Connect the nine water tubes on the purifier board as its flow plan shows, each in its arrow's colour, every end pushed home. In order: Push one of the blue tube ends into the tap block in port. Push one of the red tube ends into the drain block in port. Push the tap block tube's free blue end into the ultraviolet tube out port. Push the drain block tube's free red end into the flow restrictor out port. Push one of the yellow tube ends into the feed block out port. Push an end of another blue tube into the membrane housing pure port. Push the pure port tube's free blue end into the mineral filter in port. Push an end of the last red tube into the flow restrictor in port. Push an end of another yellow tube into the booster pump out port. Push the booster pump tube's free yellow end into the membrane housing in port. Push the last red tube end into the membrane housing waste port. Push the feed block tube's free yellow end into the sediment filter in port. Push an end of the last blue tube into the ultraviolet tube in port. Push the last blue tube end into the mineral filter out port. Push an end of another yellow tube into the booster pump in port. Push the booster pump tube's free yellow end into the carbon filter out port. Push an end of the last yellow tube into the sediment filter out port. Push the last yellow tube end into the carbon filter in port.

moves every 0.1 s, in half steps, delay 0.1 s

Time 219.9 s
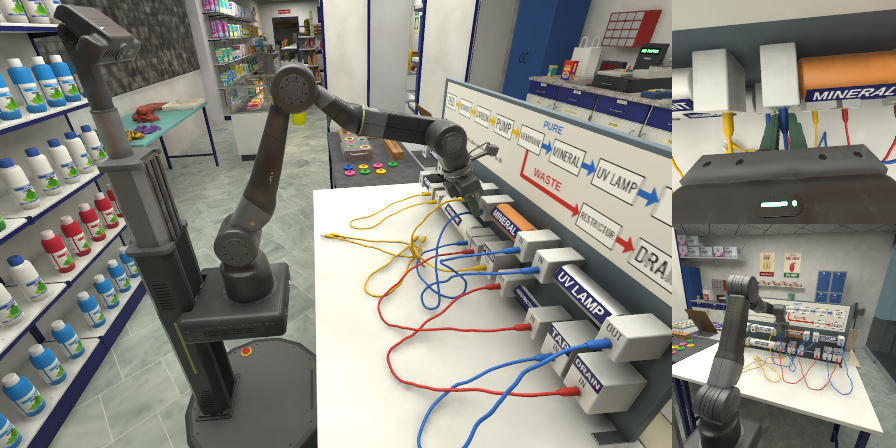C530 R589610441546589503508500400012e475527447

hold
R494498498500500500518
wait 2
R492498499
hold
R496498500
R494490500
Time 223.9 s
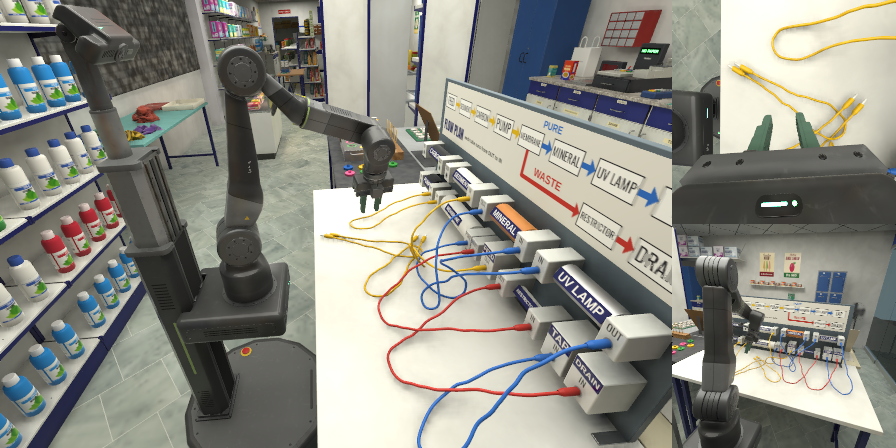C530 R520624477490596526594500535033e448518450

R477526539494442498500
R469526538494442496500
R459526537496442496500
R451526539496442496500
R445526538496444496500
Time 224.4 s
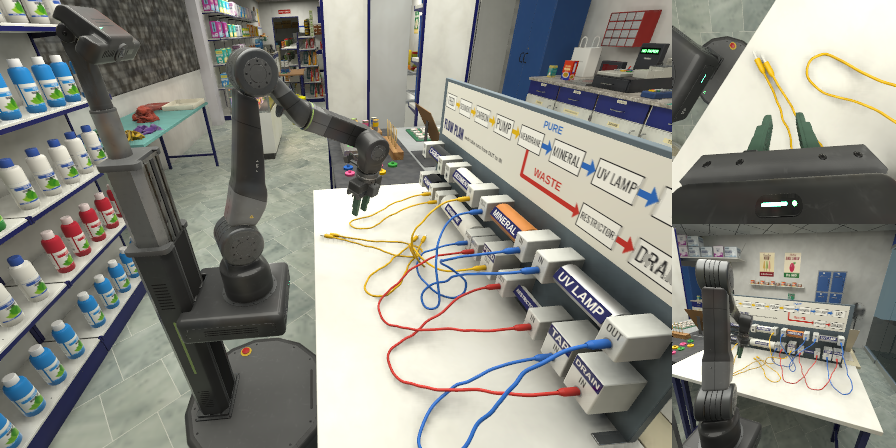C530 R510632490482598512556500583033e451519457

R439528538498446494500
R437536536498450494500
R440540532498458496500
R458536521500476498500
R475528508
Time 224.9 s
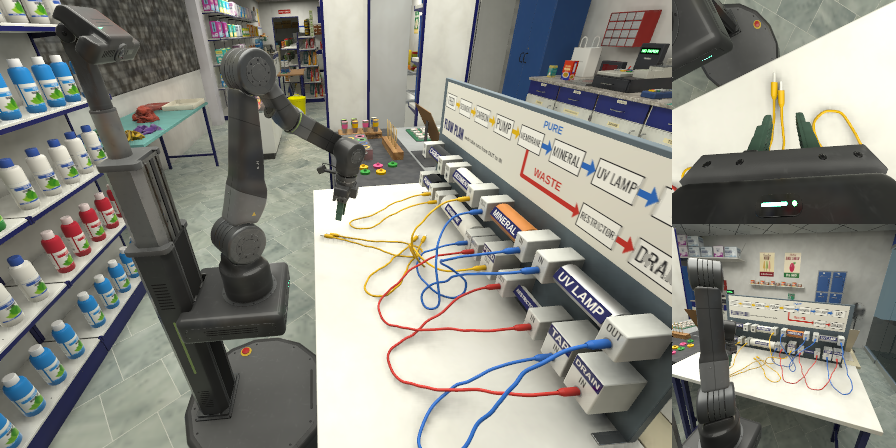C530 R495642498483599504523500597033e448519462

R488518501
R494508500500500500500
R496502500
R498500500
hold
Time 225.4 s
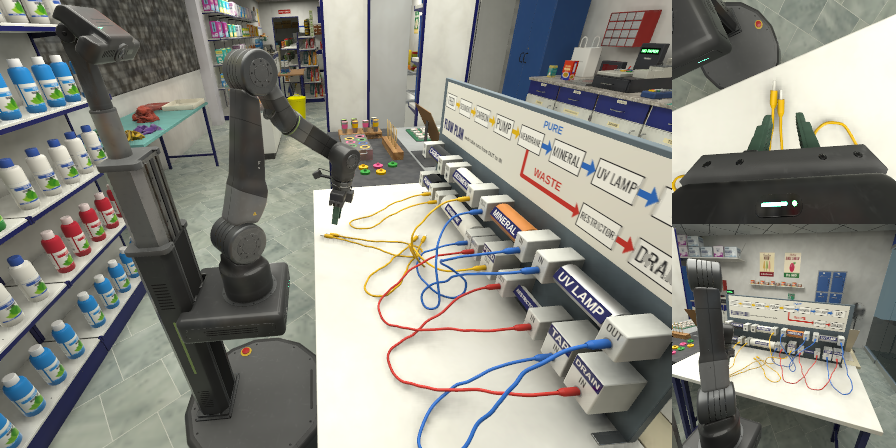C530 R494644498483598504523500597033e448520463

hold
hold
hold
R502500498
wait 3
R486508505502504506493
R471522514503508512500
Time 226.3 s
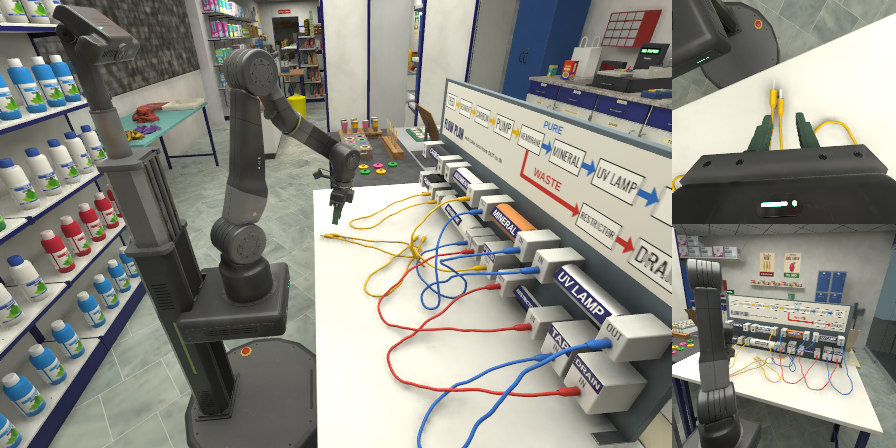C530 R493645499481598504524500597033e449520464

R456534523507512519500
R450540527508514523500
R461540519507512519500
R477536510503508512500
R490530503
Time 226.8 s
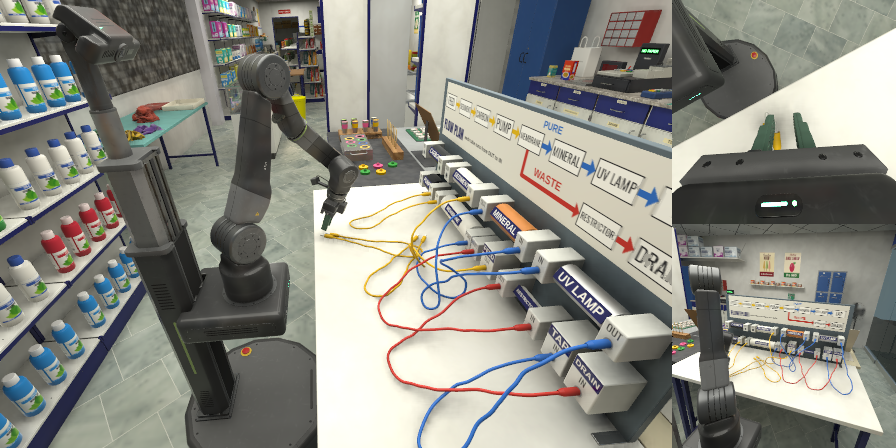C530 R483656504466593512534500594026e456524472

R496524500
R498512498
hold
R497500490
R491500479
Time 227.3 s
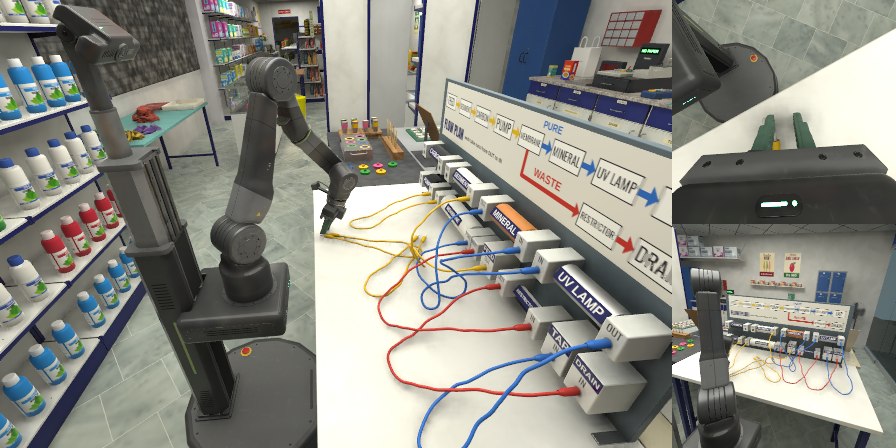C530 R483659504466593512534500594026e458525474

R490498473
R492498475
R495498486
R498500496
R506500504
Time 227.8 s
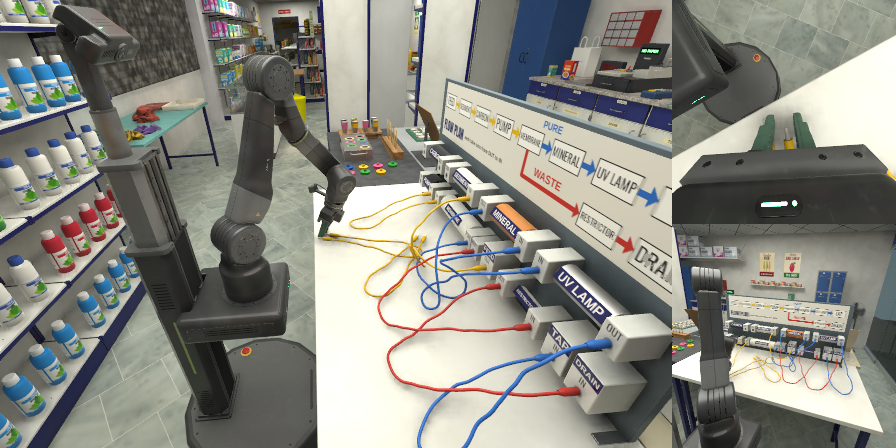C530 R481659499466593512534500594026e457524471

R513500509
R520500503
R522498496
R525498490
R527500488
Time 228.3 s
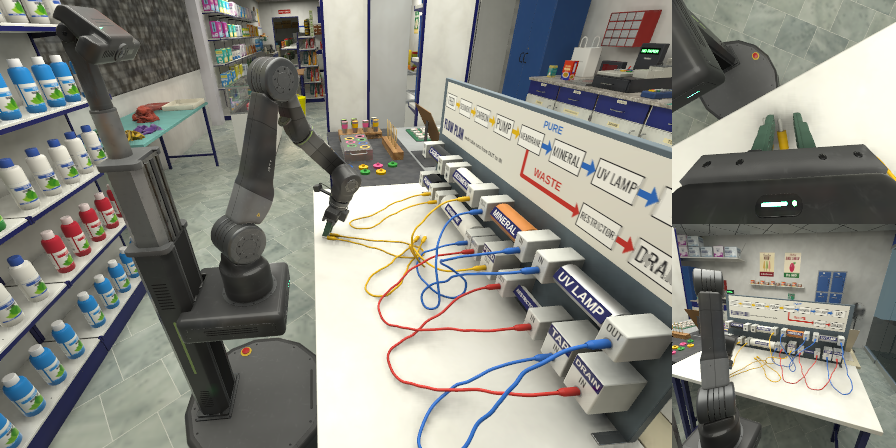C530 R486659500466593512534500594026e460525472

R527500490
R525500490
R519502489
R511502491
R504502494
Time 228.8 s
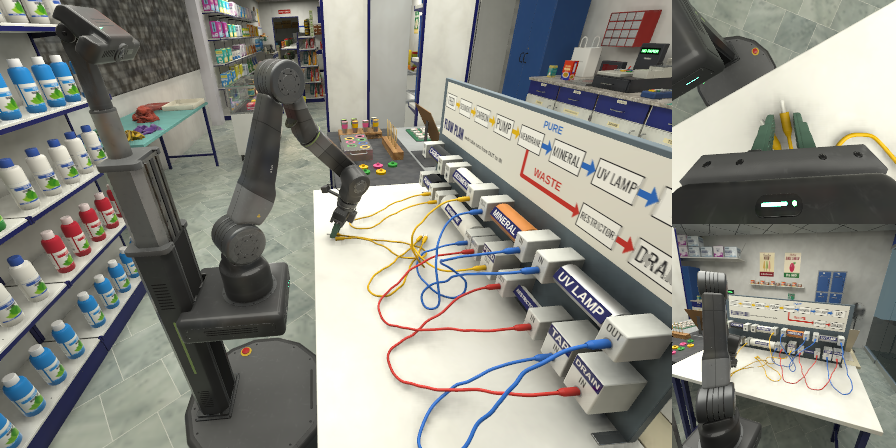C530 R492659497466593512534500594026e464526471

hold
R500502498500500500474
hold
hold
hold
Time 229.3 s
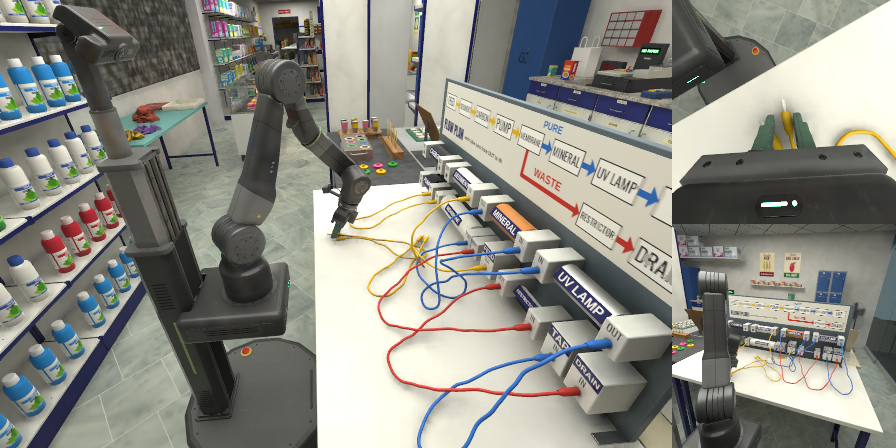C530 R493659497466593512534500594012e464526472

hold
hold
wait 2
R500480500
R504458506500506500500
R518442525500522500500
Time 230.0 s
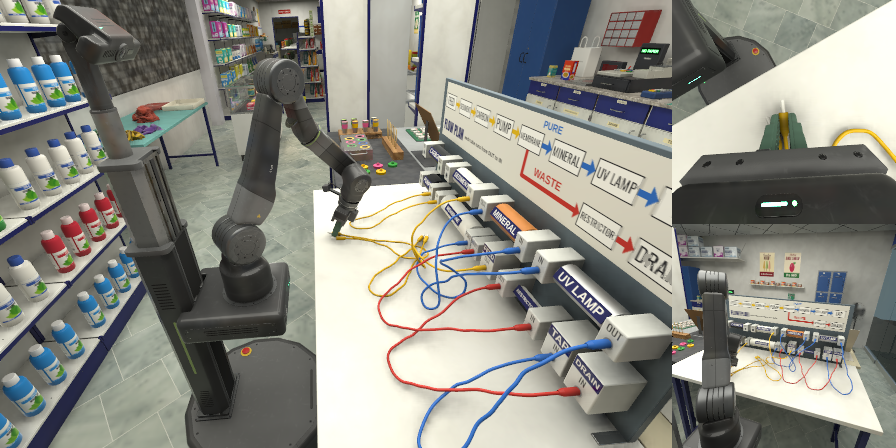C530 R493655498466593513536500593012e461525469

R535436545500538500500
R548436557500548500500
R554440564502552500500
R557442568502554498500
R558442566500556500500
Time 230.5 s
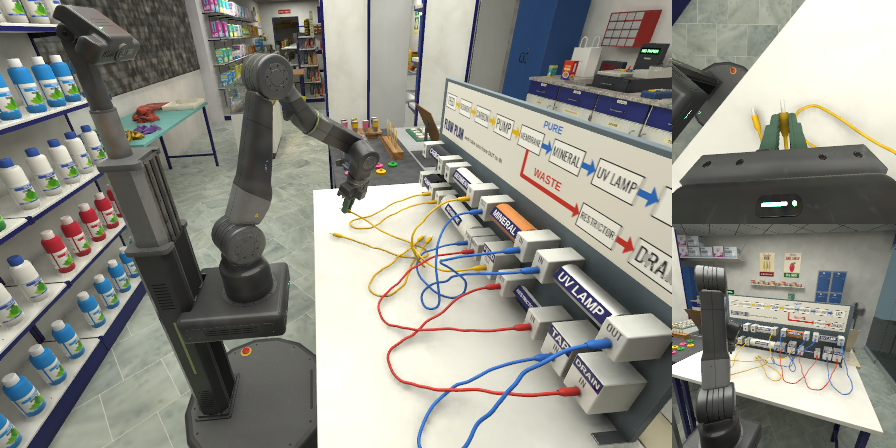C530 R508636516477593527576500565012e457522466

R556442566500556500500
R556444566502556500500
R556444564502556500500
R558448562500556498500
R558462560500558498500
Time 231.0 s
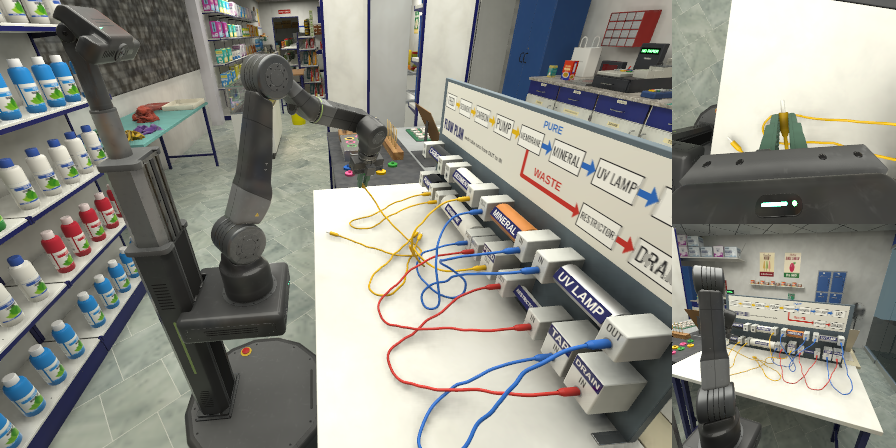C530 R524622534494594535599500516012e457523469

R558478558500558500500
R560498554502558500500
R559510550502560498500
R555510544500560498500
R551504542500560498500
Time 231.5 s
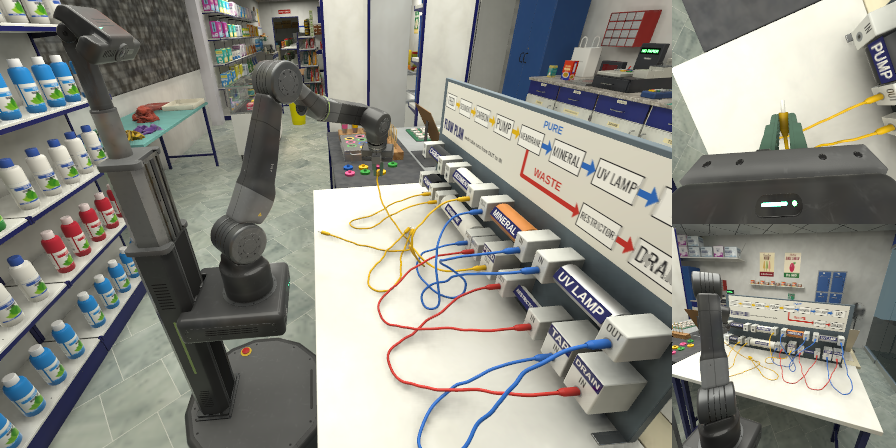C530 R541622548514594533592500461012e462528479

R547500539500560500500
R546498535502560500500
R548498535502562498500
R548500535500562498500
R546510537500560500500
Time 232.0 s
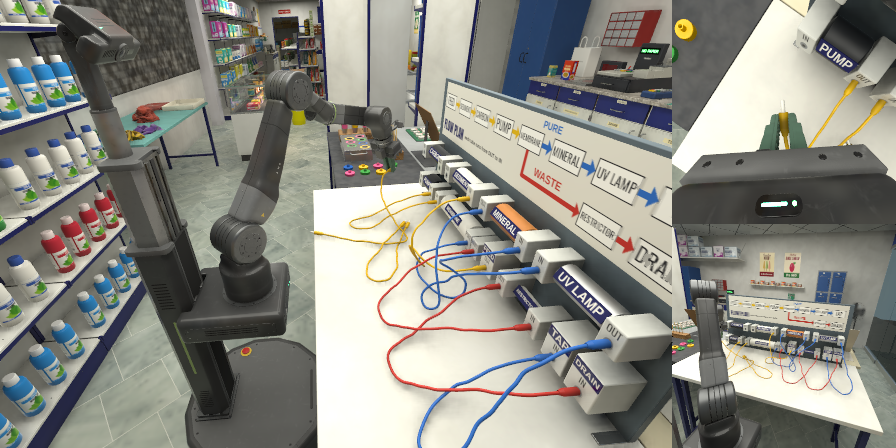C530 R553622558529593521560500420012e468536491

R548522537500558500500
R549544539500558498500
R551562540502554498500
R552564532502542498500
R553556520502528500500
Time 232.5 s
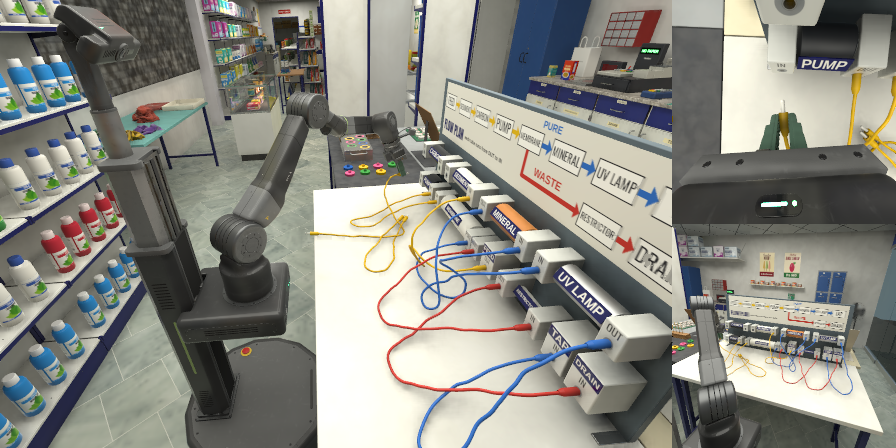C530 R567635569536593504514500401012e479556508

R541538509502516500500
R528522502
R514508499
R508502499
hold
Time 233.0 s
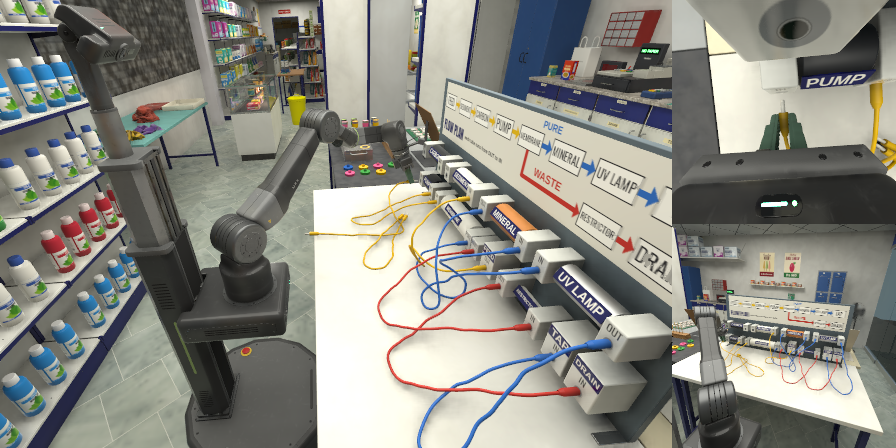C530 R575642570536593503507500400012e485565511

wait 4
R496498498
R496496498
hold
hold
hold
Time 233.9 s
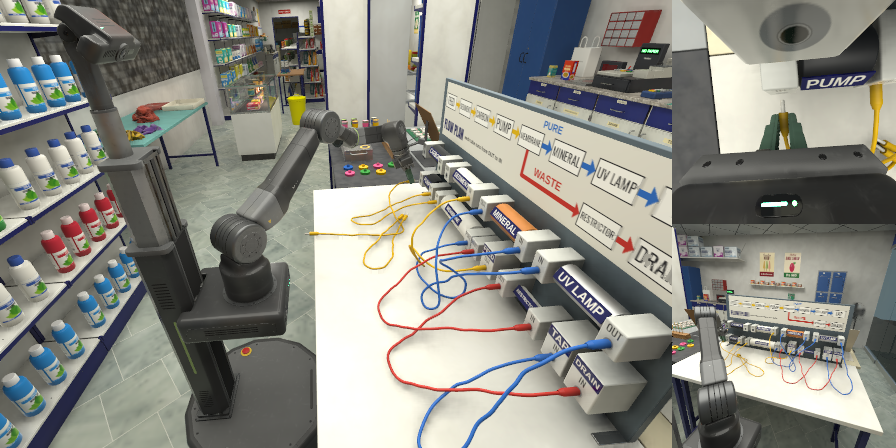C530 R575642570536593503507500400012e485565511

R506498498
R514498499500502498500
R516500499
R514498499500500500500
R514496497500500502500
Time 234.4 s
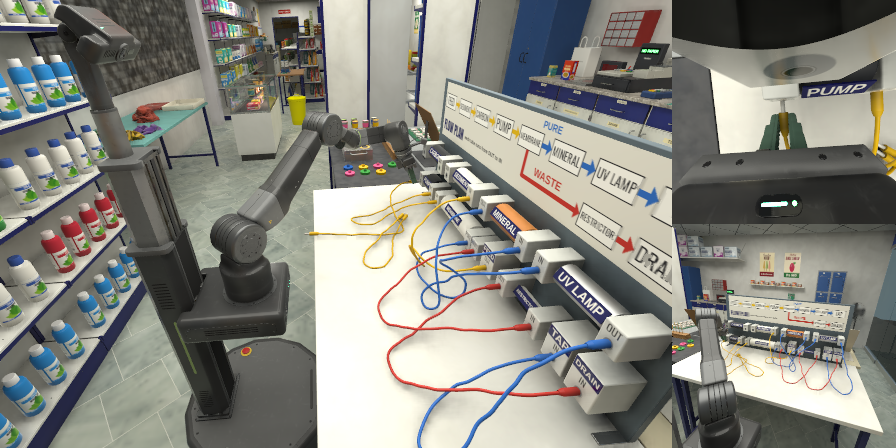C530 R578642571536593502506500400012e487568512

R514498499
R518498499
R520498499500500496500
R520500499
R526500500500500494500
